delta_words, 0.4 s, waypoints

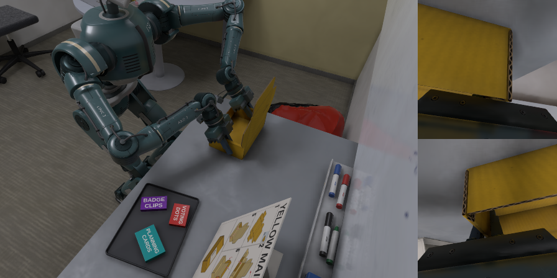R 99 755 674, 47 85 -25, 49 -1 87, 13. L 206 754 852, 60 73 -32, 49 -1 87, 9. Base. Camera 1531, 2 72 69, 100 -3 0

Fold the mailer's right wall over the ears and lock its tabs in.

R right 1 down 1 tipnear 4 cw 1 tipright 6 close 1 L right 1 down 11 tipright 2 close 9 B500500500
